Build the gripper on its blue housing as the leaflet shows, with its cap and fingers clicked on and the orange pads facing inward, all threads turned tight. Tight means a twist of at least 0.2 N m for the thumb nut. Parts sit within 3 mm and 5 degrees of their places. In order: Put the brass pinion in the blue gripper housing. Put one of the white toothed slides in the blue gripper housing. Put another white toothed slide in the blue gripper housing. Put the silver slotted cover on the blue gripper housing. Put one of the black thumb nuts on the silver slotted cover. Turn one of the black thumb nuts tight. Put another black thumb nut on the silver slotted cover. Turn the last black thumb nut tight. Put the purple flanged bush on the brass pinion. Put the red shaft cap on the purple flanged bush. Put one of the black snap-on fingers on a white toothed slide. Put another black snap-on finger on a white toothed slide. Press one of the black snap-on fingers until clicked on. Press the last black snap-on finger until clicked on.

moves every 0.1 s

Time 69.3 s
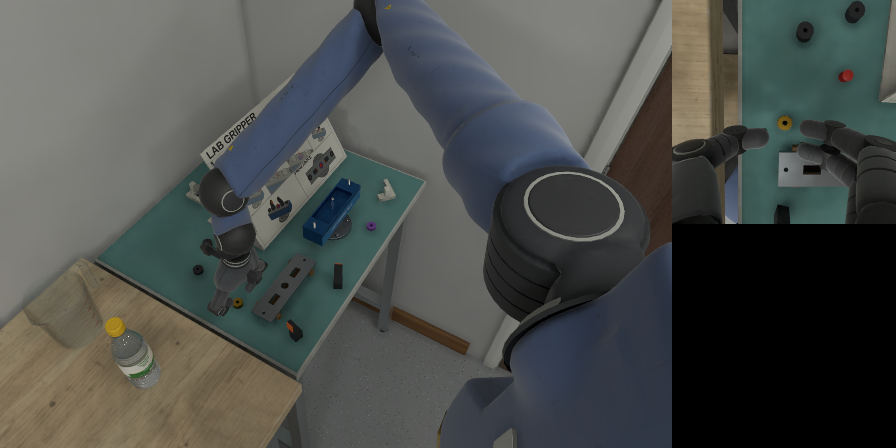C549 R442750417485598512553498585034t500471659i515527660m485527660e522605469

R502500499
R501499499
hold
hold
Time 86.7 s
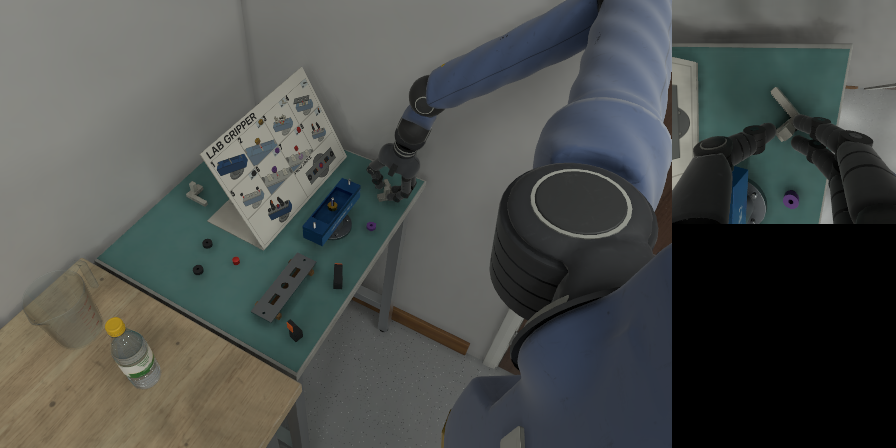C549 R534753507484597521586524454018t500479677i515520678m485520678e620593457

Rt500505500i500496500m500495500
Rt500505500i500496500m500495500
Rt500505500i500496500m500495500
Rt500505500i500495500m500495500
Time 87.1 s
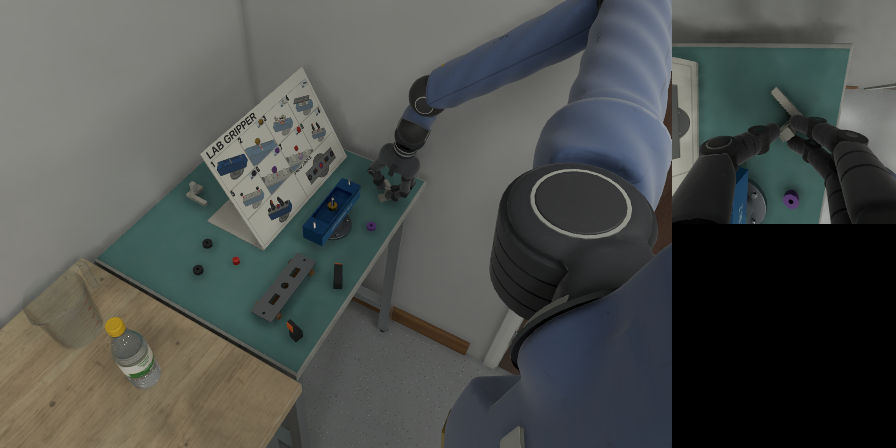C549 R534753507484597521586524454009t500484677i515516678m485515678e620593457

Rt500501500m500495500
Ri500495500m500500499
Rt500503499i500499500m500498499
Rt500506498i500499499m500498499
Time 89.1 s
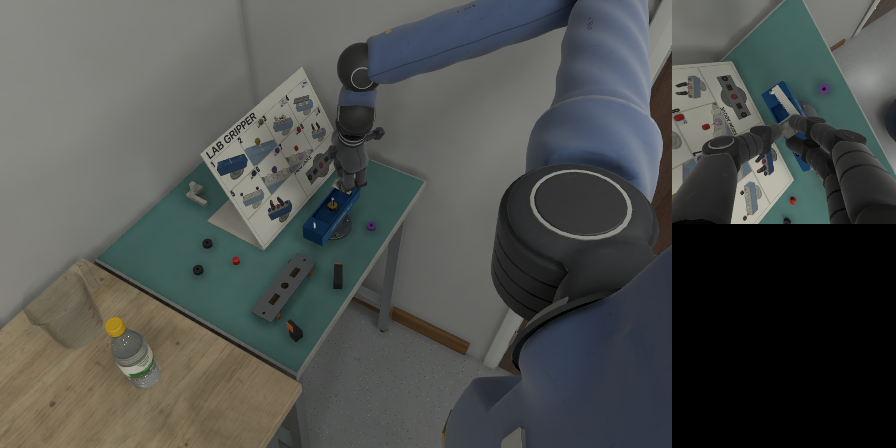C549 R501718480494595529540529413005t500486677i515515678m485513678e608590463

R465511473497514491500e422516526
R473514479498511487500e420516521
R478515483498509485500e417513517
R486518488499506488500e432506510
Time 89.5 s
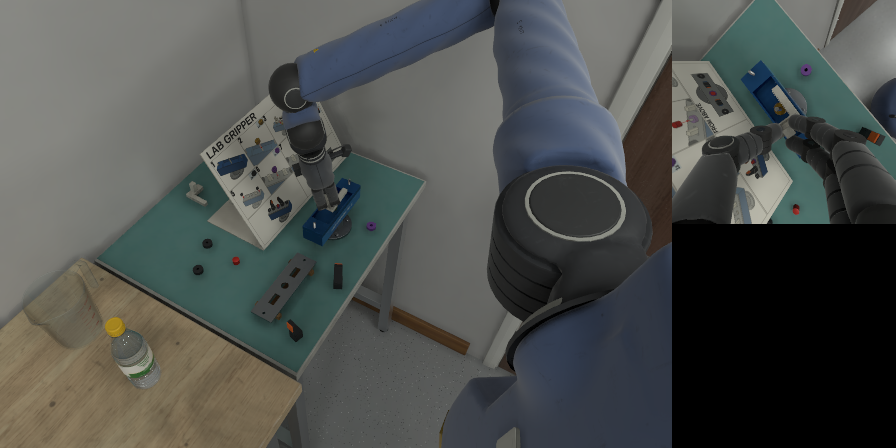C549 R491725472514596525530520407005t500486677i515515678m485513678e577596471

R492521492501504493500
R499516496501502497500
R501505498
hold
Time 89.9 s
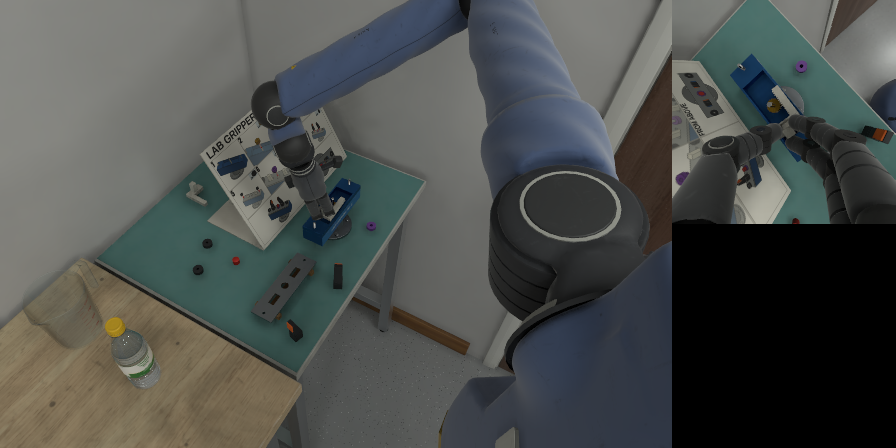C549 R490730471519595526528520406005t500486677i515515678m485513678e564597473

hold
hold
hold
hold
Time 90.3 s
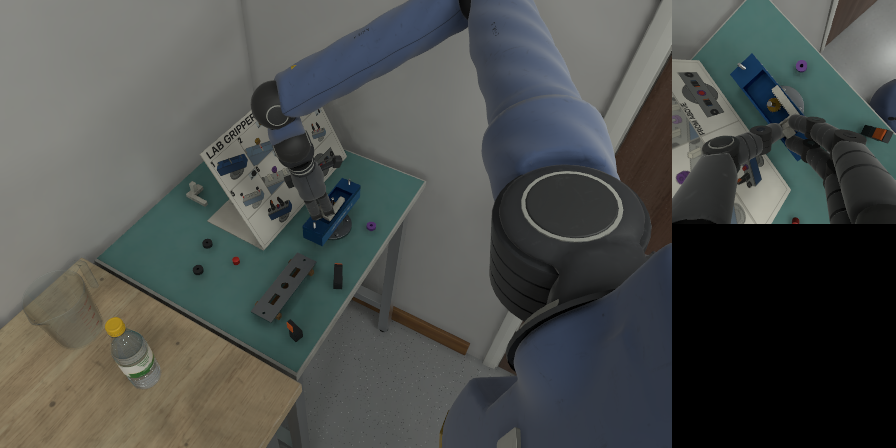C549 R489730471519595526529520406005t500486677i515515678m485513678e564597473

R502498499
hold
hold
Ri500496498m500499500
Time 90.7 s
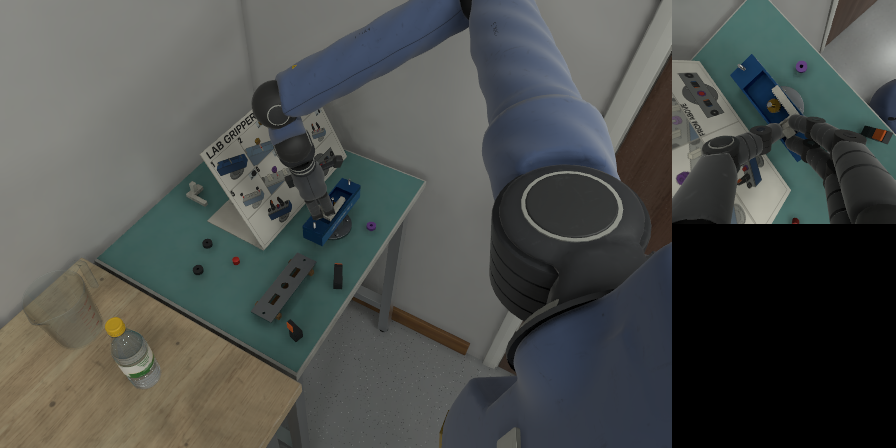C549 R490730471519595526528520406005t500486677i515515678m485513678e564597473

hold
hold
hold
hold
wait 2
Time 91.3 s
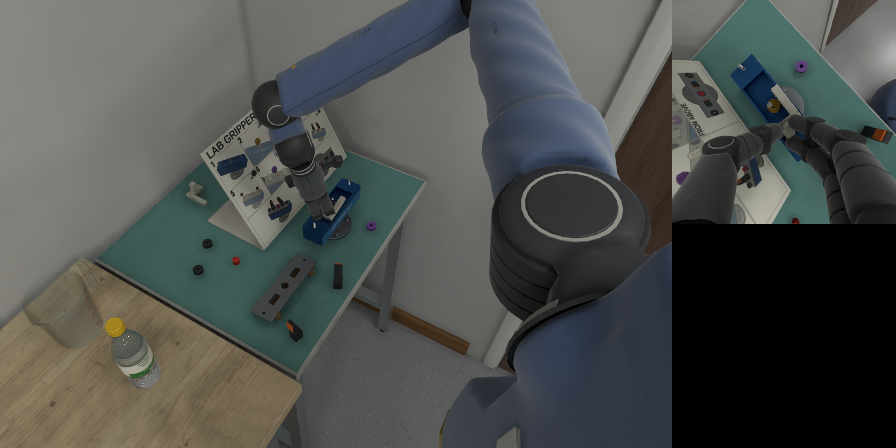C549 R490730471519595526528520406005t500486677i515514677m485513678e564597473

R501500500497501502500
R500502501494502505500
R501503501495501504500
R502502500
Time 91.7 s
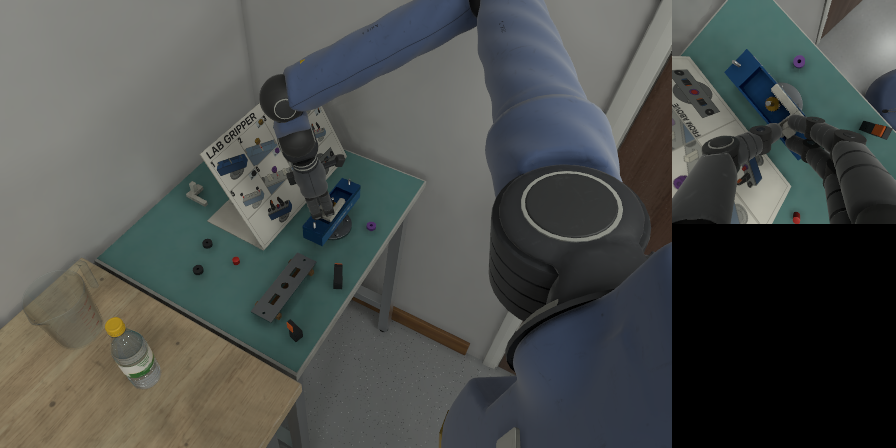C549 R489732472516597520526515405005t500486677i515514677m485513678e568596472

R499501500
R497500501i500499500
R499500500501500502500
R502499498502500504500
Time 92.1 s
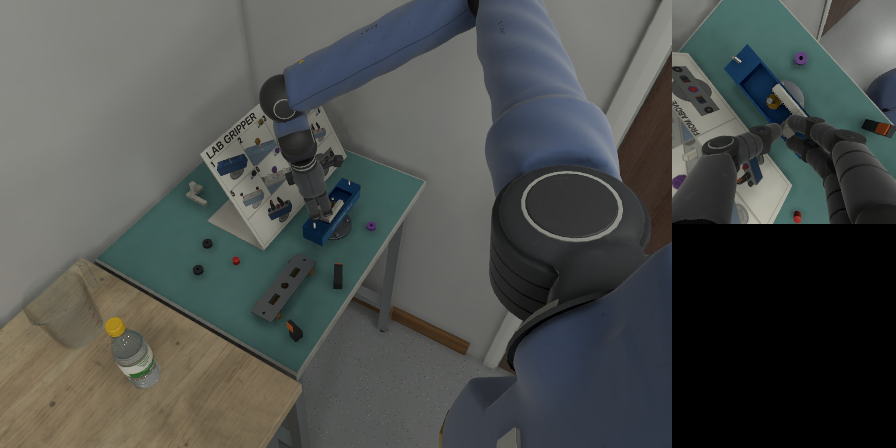C549 R488732472515597520526515405005t500486677i515513677m485514678e568596472

R504499498502500504500
R504500498502500504500
R503501497502500504500
R503502497502500503500
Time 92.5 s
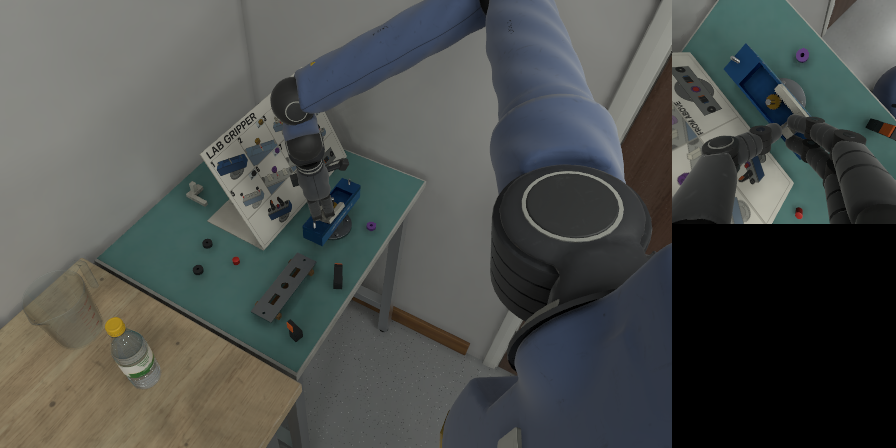C549 R489733472509597523525520405005t500486677i515513677m485513678e573595472

hold
R502501499
hold
hold
R502497499
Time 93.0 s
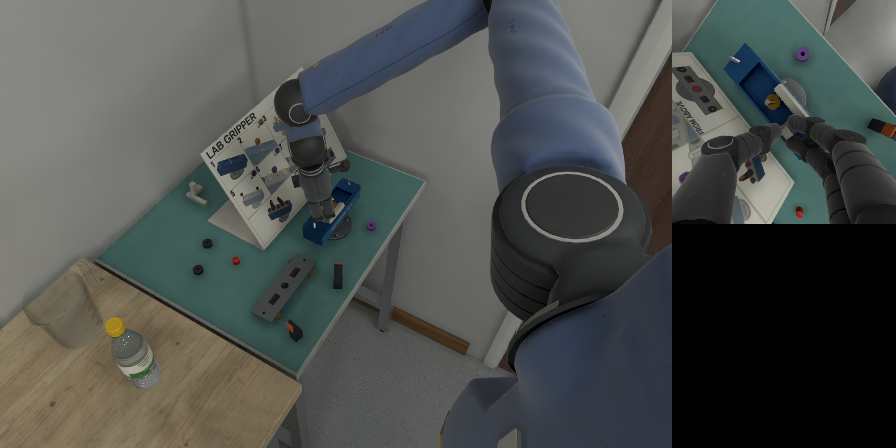C549 R489733472508597524525522406005t500485677i515514677m485513678e573595472

R502492499
R502489498
R501488498
hold
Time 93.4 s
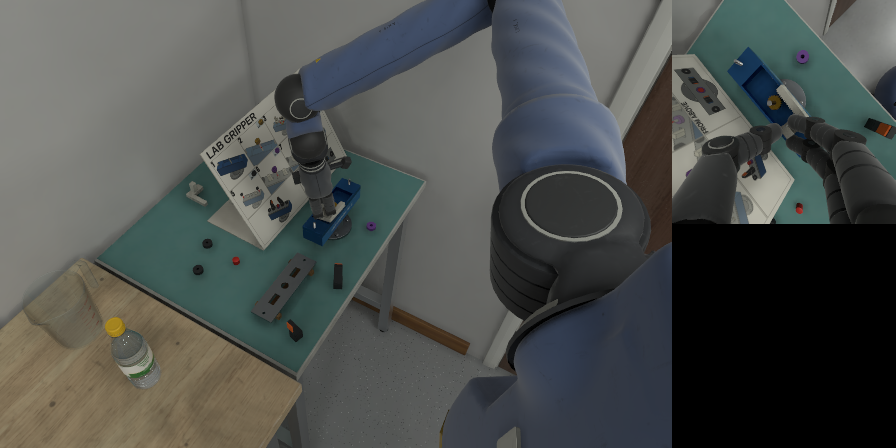C549 R490730472508597524525521406005t500486676i515514677m485514678e575594472

R500496499
hold
hold
hold
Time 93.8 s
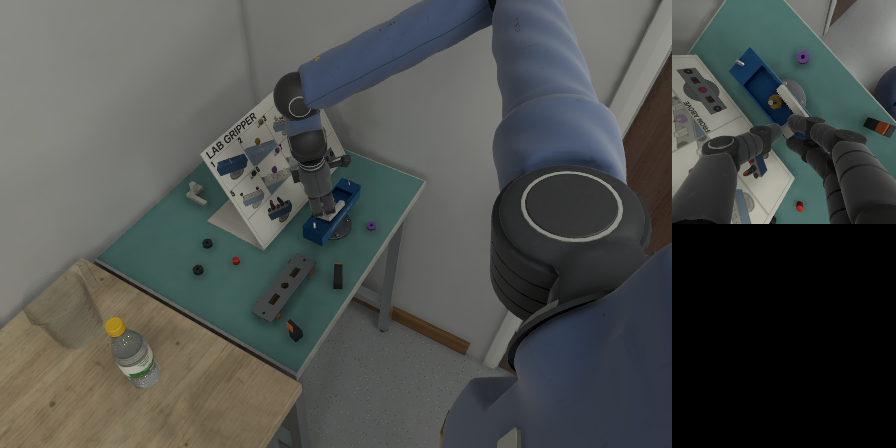C549 R489729472508597524525521406005t500486676i515514677m485514678e575594472

Rm500497499
hold
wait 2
R501502498507498497500
R500505498513497495500
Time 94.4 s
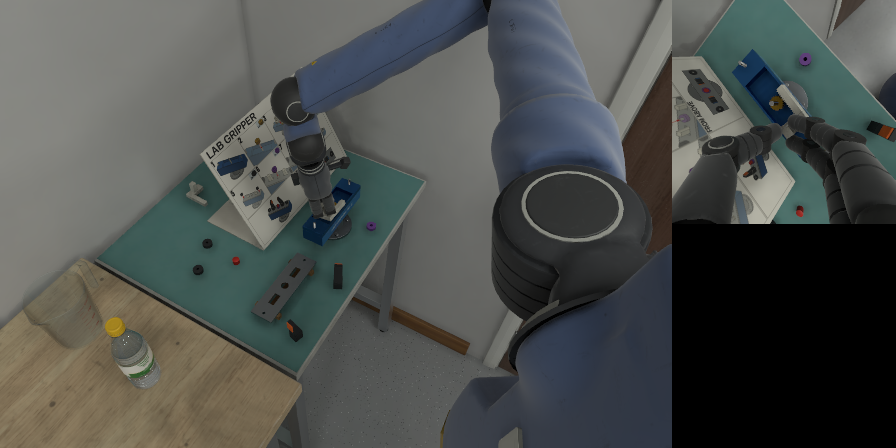C549 R490730472510595530527527408005t500486676i515514677m485513678e573594472

R498505498510498497500
R498503498504499499500
R500500500
R499499500
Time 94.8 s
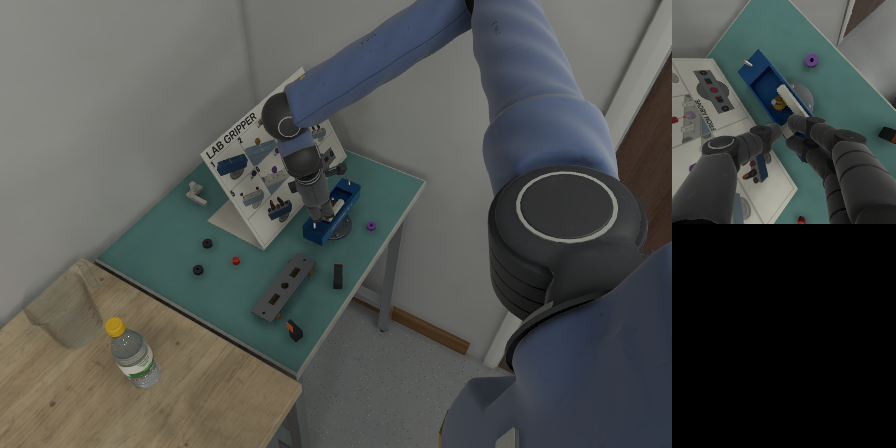C549 R489732472511593536529532410005t500486676i515514677m485513678e566595473

R499499500501500502500
R501499498502500503500
R502499498502500504500
R502500498502500504500e510500499
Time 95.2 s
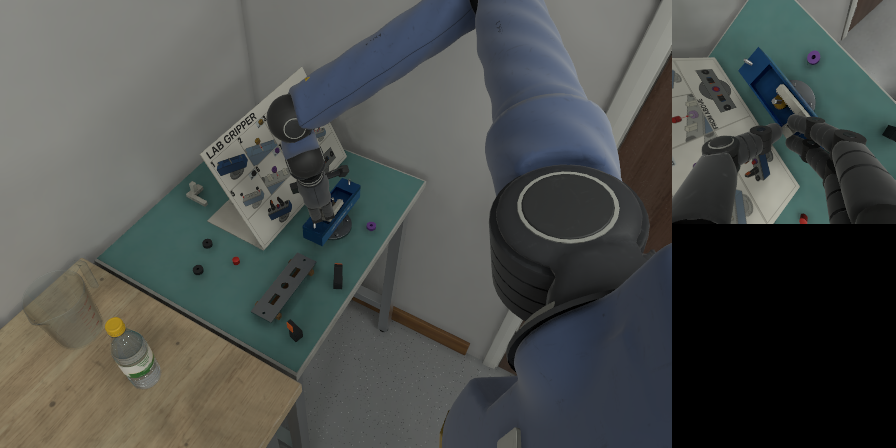C549 R489732472508592538528535410005t500486676i515514677m485513678e567595473

R503501498502499504500
R503502498502499503500
hold
hold
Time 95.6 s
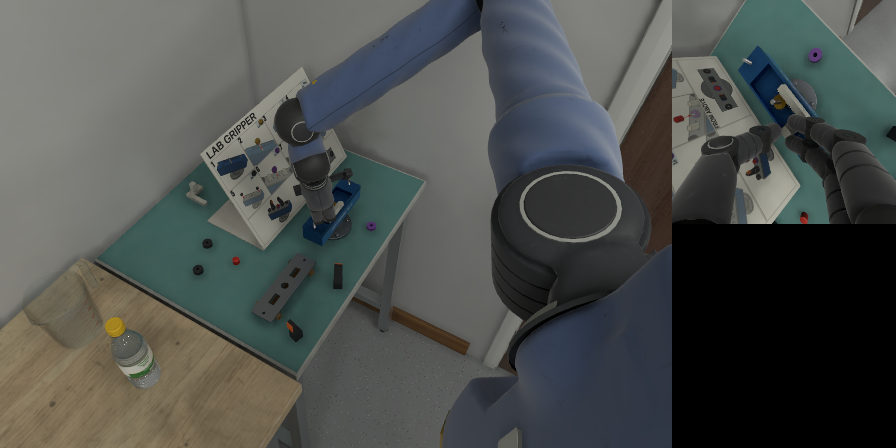C549 R489733472504591540527538411005t500485677i515514677m485513678e570595472

hold
R502502499499500502500
R504503499498500505500
R506504499497499506500t500504499m500501500
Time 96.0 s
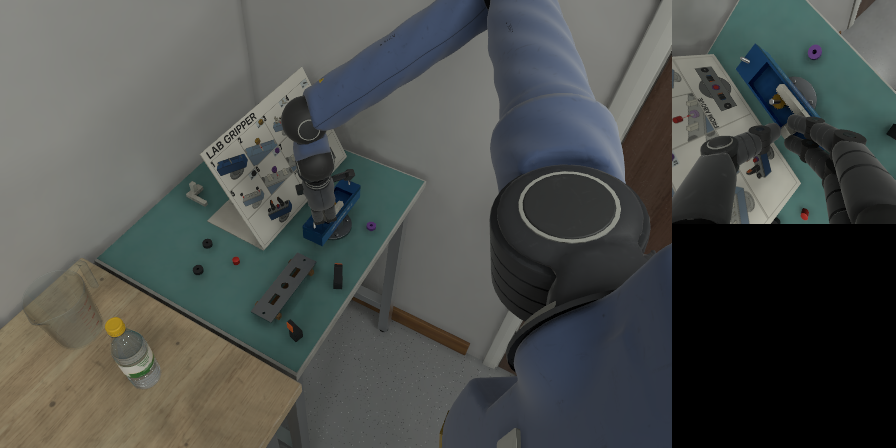C549 R489733472500592539526538411005t500484677i515513677m485511677e573594472

R506505500497499506500
R505505500
hold
R502504500499500500500
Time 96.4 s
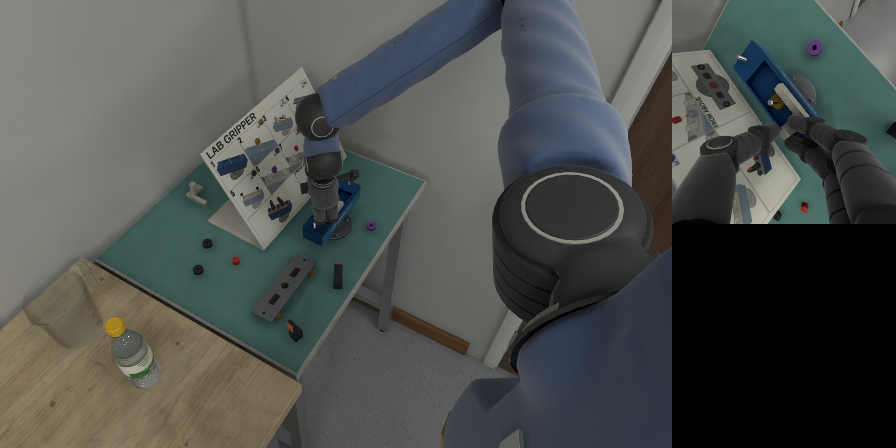C549 R490734472496593537525537410007t500483677i515514677m485512677e579593471

hold
R503503499
R503498499
R503492499
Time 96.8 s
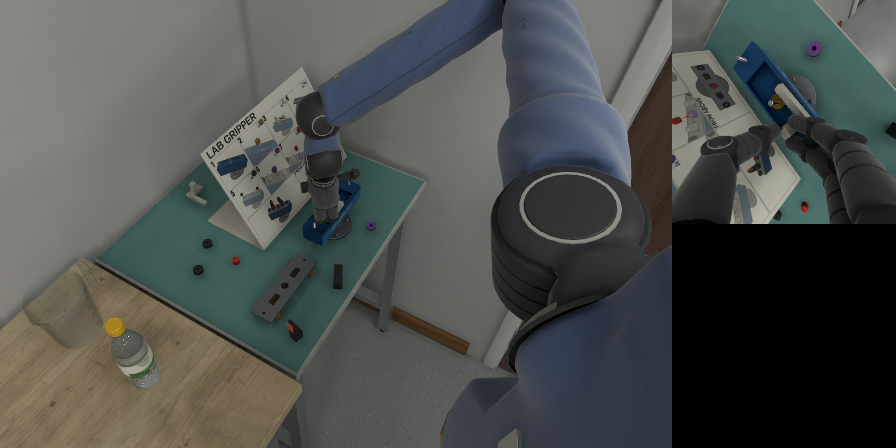C549 R490733472496593536525536410007t500485677i515515678m485513678e580593471

R502487499e509501498
R502484499
R501489498m500497499
hold
